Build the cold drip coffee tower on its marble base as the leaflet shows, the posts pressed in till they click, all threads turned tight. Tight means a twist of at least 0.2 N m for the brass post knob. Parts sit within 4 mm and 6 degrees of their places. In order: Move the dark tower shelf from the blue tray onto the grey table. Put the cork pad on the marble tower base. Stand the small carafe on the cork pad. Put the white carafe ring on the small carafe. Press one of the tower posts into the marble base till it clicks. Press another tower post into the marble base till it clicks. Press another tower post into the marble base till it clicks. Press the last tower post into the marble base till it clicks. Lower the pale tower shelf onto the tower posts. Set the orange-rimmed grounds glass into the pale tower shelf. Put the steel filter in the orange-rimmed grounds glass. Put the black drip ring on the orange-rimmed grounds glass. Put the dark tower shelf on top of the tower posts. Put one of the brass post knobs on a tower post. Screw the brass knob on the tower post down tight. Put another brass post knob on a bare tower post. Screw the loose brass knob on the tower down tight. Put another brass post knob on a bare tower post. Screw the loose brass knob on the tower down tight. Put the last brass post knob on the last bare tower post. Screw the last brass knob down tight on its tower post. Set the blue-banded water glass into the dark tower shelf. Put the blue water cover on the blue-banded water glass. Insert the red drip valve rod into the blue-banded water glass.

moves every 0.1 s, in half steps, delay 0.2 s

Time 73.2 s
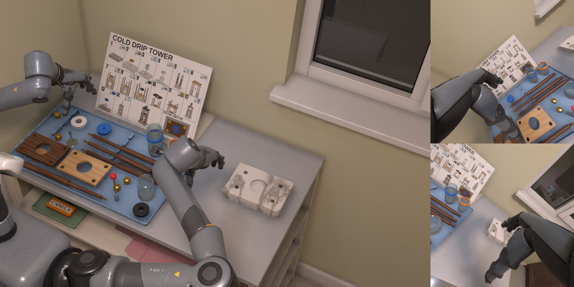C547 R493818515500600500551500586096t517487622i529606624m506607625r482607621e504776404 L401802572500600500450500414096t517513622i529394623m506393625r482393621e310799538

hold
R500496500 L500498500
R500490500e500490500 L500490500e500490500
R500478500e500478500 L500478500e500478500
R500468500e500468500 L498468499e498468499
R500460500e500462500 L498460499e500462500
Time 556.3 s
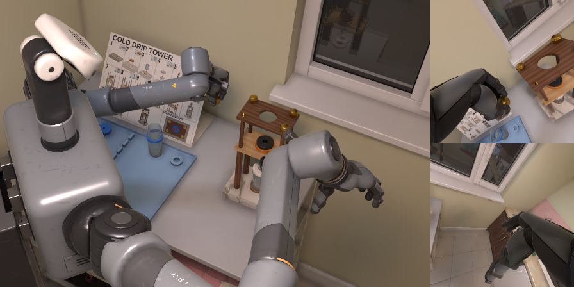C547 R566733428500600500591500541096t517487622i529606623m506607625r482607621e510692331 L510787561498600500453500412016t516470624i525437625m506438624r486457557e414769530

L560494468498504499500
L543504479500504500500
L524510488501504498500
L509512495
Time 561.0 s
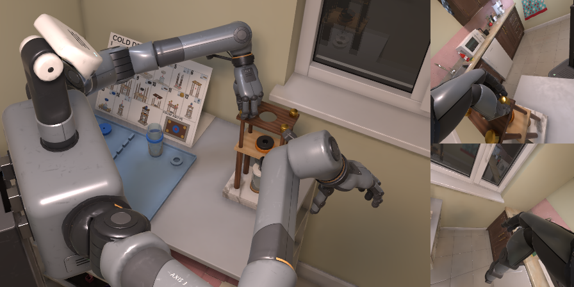C547 R566733428500600500591500541096t517487622i529606623m506607625r482607621e510692332 L525792555501600501478499598016t517470624i525436625m506438624r486457557e446742542

L502500496501528503500
hold
hold
Lt500489497i500507498
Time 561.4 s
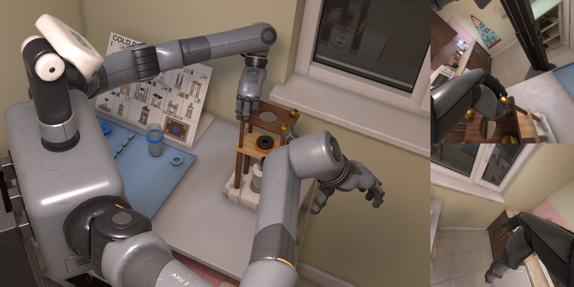C547 R566733428500600500591500541096t517487622i529606623m506607625r482607621e511692332 L525792555501600500518499598016t517470624i525437625m506438624r486457557e455739539

Lt500495499i500503500m500501500
Lt501500500i500499500m500499500
Lt500501500i500499500
Lt500501500i500498500m500498500
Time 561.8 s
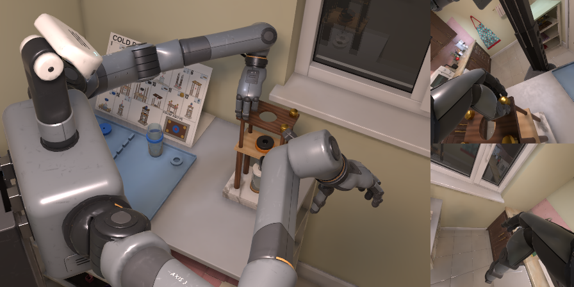C547 R566733428500600500591500541096t517487622i529606623m506607625r482607621e510692332 L525792555501600501518499598017t517471624i525436625m506438624r486457557e455738539

Lt500502500i500498500m500497500
Lt500504500i500495500m500495500
Lt500503499r500501504
Lm500497500r500503506
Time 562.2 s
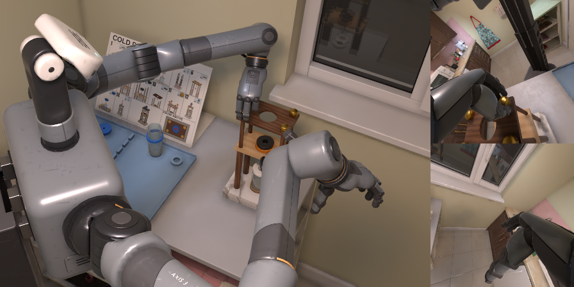C547 R566733428500600500591500541096t517487622i529606623m506607625r482607621e510692331 L525792555501600501519499598023t517474624i525433625m506435624r486457557e455739539

Lt500500499i500500499m500498500r500502507
Lr500501505
L499500502500488500500t500499500r500500504
L498500504499474502500
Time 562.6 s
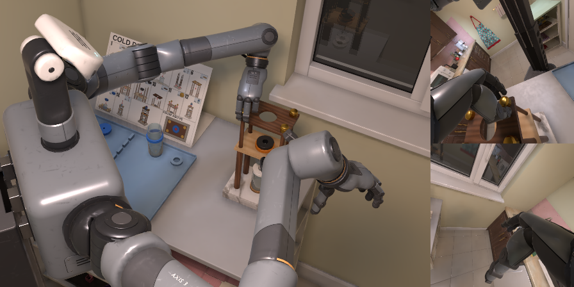C547 R566733428500600500591500541096t517487622i529606623m506607625r482607621e510692331 L525792554501600501519499598028t517476623i526431624m506432624r487460563e455739539

L498500504499444502500
L497498501500414500500r500500501
L496498500501398498500
L496498500501394498500
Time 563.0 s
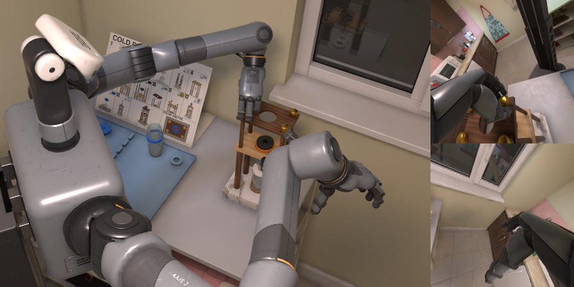C547 R566734428500600500591500541096t517487622i529606623m506607625r482607621e510692331 L525793555499600501478499598027t517475623i525432624m506431624r487460566e444744543

L496498500499394497500
L499498497499392497500
L502500496501394498500
L501500498501394498500
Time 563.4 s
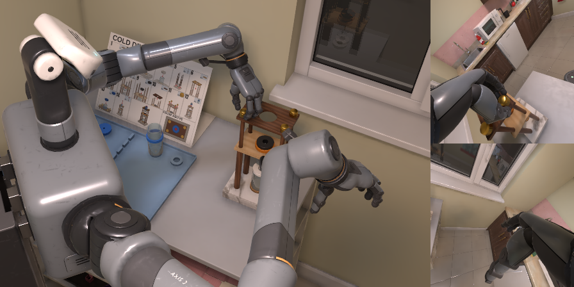C547 R566733428500600500591500541096t517487622i529606623m506607625r482607621e510692332 L524792555499600501415498552027t517475623i525431624m506431624r487460567e422751545

L501500498501394498500
L501500498502394496500
L501500498502394496500
L503500499501394498500
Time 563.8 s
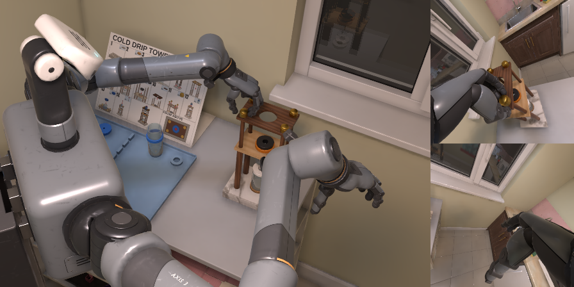C547 R566733428500600500591500541096t517487622i529606623m506607625r482607621e510692332 L524792555498600501401498486027t517475623i525431624m506431624r487460567e413758540

L503500499500392500500
L503502499502394501500
L503500497502394501500
L503500497502396501500
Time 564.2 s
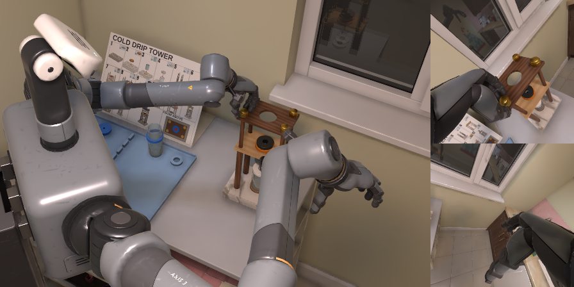C547 R566733428500600500591500541096t517487622i529606623m506607625r482607621e510692332 L524792555500600500450500413027t517475623i525431624m506431624r487460567e424767531

L502500496502430501500
L501500498501472503500
L498498499501494503500
hold
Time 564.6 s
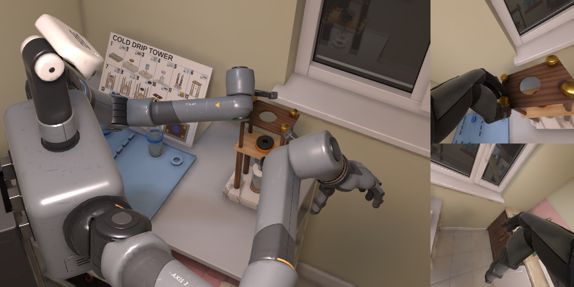C547 R566733428500600500591500541096t517487622i529606623m506607625r482607621e510692331 L525792554500600500498500400027t517475623i525431624m506431624r487460567e438770524

L497500501
hold
Lt500497500i500502500m500504500
L501500498500502500500t500496500i500503500
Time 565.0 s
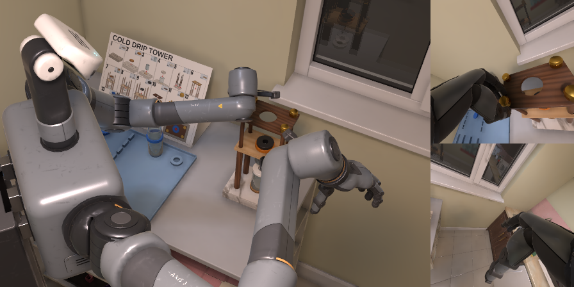C547 R566733428500600500591500541096t517487622i529606623m506607625r482607621e510692331 L525792555500600501499501400027t517475623i525431624m506431624r487460567e438770524

L500500500500506500500m500505500
L499500502500508500500t500497500i500503500m500505500
L497500501500512500500t500501500i500503500m500505500
L498500499500524500500m500505500
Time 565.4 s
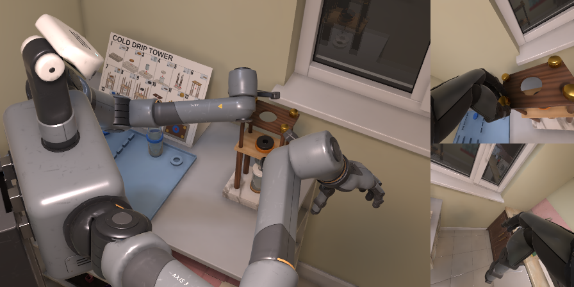C547 R566733428500600500591500541096t517487622i529606623m506607625r482607621e510692331 L525792554499600501496501400021t517472623i525434624m506436624r487460567e437770524

L499500502500544500500t500499500i500499501m500501500
L500500500500572500500t500494499i500501500m500501499r500500499
L498500499500594500500t501489498i500503499m500503498r500500497
L498498499500602500500t501488497i500504498m500505497
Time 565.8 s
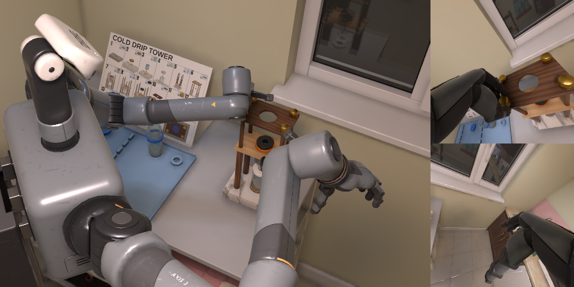C547 R566733428500600500591500541096t517487622i529606623m506607625r482607621e510692331 L525793555499600501470501405019t517473624i525435625m506439625r487460567e428769528

L499498502498604499500i500504499m500505498r500500497
L499498502498604499500t500490498i500506499m500506498r500500497
L500498500500604500500t499491498r500500497
L500498500499604502500r500500497
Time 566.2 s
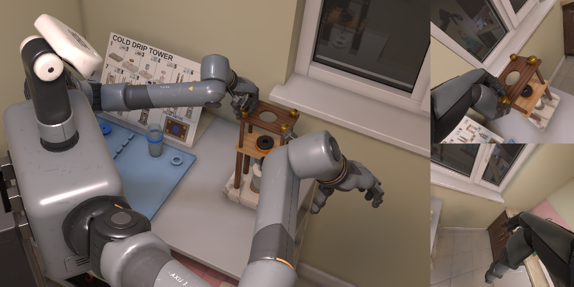C547 R566733428500600500591500541096t517487622i529606623m506607625r482607621e510692331 L524793555499600501408499461016t518469623i525435624m506439624r487460563e415762537

L500498500499604502500
L500498500499602502500r500499497
L500498500497604501500
L501498498497604501500
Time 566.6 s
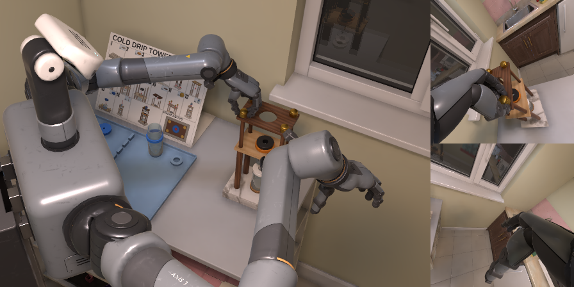C547 R566733428500600500591500541096t517487622i529606623m506607625r482607621e510692331 L525793555498600503404497527015t517470623i525436625m506439624r487460560e418751545

L501498498498604499500r500499498
L501498498499604502500
L501498498499604502500
L501498498500604500500
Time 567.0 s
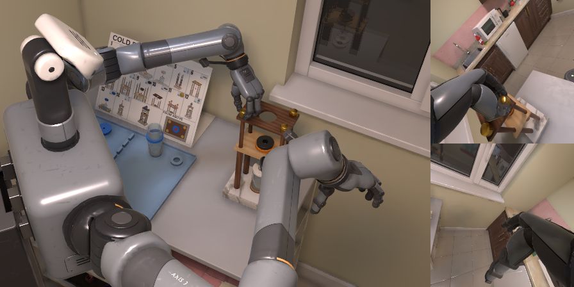C547 R566733428500600500591500541096t517487622i529606623m506607625r482607621e510692331 L525793555500600502451498587015t517470623i525436625m506439624r487458557e437745545

L501498498500586500500
L501498498501546503500
L500498500502514501500
hold
